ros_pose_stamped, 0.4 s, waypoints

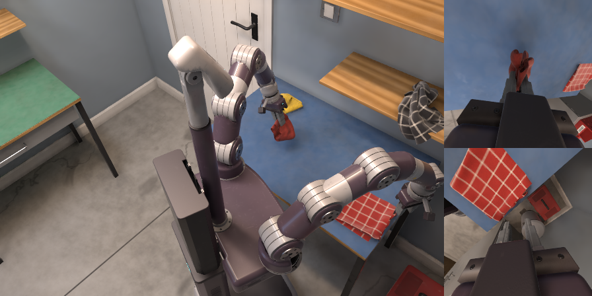R 544 -208 902, 1 9 -100, 98 -18 0, 30. L 392 369 895, 17 -27 -95, 34 -89 31, 13. Base. Camera -210 -591 2066, 21 62 -76, 90 -42 -9
right_pose: {position: {x: 0.5439, y: -0.2080, z: 0.9020}, orientation: {x: -0.767, y: -0.640, z: -0.035, w: 0.030}}
right_gripper: {position: 0.0300}
left_pose: {position: {x: 0.3922, y: 0.3690, z: 0.8951}, orientation: {x: 0.969, y: 0.187, z: 0.060, w: 0.149}}
left_gripper: {position: 0.0125}
base: {forward: 0.0000, left: 0.0000, turn_left: 0.000}

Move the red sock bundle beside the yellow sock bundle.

right_pose: {position: {x: 0.5439, y: -0.2081, z: 0.9019}, orientation: {x: -0.767, y: -0.640, z: -0.035, w: 0.030}}
left_pose: {position: {x: 0.4250, y: 0.3774, z: 0.9017}, orientation: {x: 0.904, y: 0.397, z: 0.089, w: 0.132}}
left_gripper: {position: 0.0069}
